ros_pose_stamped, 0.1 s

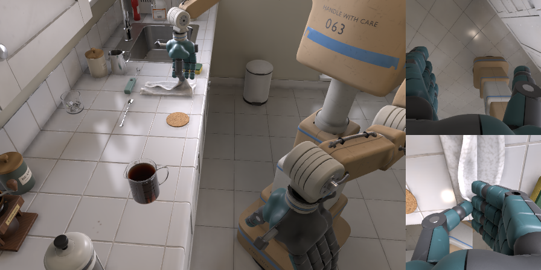R 285 -624 93, -1 0 -100, -78 -63 1, 0, tips 0 -15 181, 43 7 184, 14 7 184, -14 7 184, -43 7 184. L 653 241 181, 0 0 -100, 0 -100 0, 156, tips 0 97 180, 43 -93 183, 14 -93 183, -14 -93 183, -43 -93 183. Camera 999 372 817, -48 -57 -67, -76 65 0
right_pose: {position: {x: 0.2851, y: -0.6239, z: 0.0929}, orientation: {x: 0.901, y: -0.433, z: -0.007, w: 0.001}}
right_gripper: {position: 0.0000}
right_thumb: {thumb_x: 0.0000, thumb_y: -0.0147, thumb_z: 0.1805}
right_index: {index_x: 0.0427, index_y: 0.0071, index_z: 0.1836}
right_middle: {middle_x: 0.0142, middle_y: 0.0071, middle_z: 0.1836}
right_ring: {ring_x: -0.0142, ring_y: 0.0071, ring_z: 0.1836}
right_little: {little_x: -0.0427, little_y: 0.0070, little_z: 0.1835}
left_pose: {position: {x: 0.6528, y: 0.2410, z: 0.1814}, orientation: {x: -1.000, y: 0.000, z: 0.001, w: 0.001}}
left_gripper: {position: 0.1564}
left_thumb: {thumb_x: 0.0000, thumb_y: 0.0966, thumb_z: 0.1802}
left_index: {index_x: 0.0427, index_y: -0.0934, index_z: 0.1834}
left_middle: {middle_x: 0.0142, middle_y: -0.0934, middle_z: 0.1834}
left_ring: {ring_x: -0.0142, ring_y: -0.0934, ring_z: 0.1834}
left_little: {little_x: -0.0427, little_y: -0.0934, little_z: 0.1834}

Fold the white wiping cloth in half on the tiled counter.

right_pose: {position: {x: 0.2832, y: -0.6245, z: 0.0915}, orientation: {x: 0.901, y: -0.433, z: -0.006, w: 0.001}}
right_thumb: {thumb_x: 0.0000, thumb_y: 0.0109, thumb_z: 0.1673}
right_index: {index_x: 0.0427, index_y: -0.0033, index_z: 0.1789}
right_middle: {middle_x: 0.0142, middle_y: -0.0043, middle_z: 0.1789}
right_ring: {ring_x: -0.0142, ring_y: -0.0043, ring_z: 0.1789}
right_little: {little_x: -0.0427, little_y: -0.0033, little_z: 0.1789}
left_pose: {position: {x: 0.6529, y: 0.2409, z: 0.1812}, orientation: {x: -1.000, y: 0.000, z: 0.001, w: 0.001}}
